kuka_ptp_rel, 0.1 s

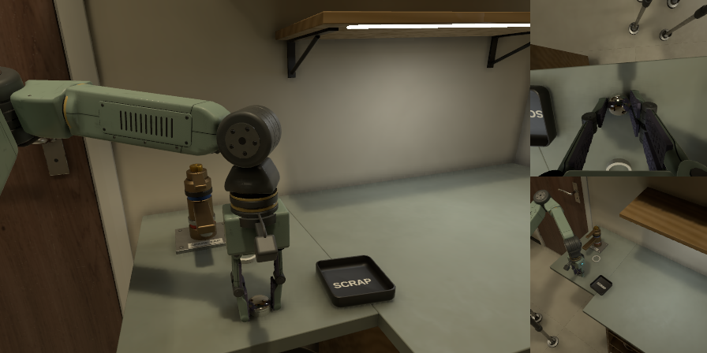R joints -28 107 85 134 75 82 65, 486 -223 19, 0 0 -100, -16 99 0, 36. Torso joints 581. Camera 86 -233 339, 95 -1 -31, -3 -100 -4

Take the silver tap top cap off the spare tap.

GRIP(47.0)
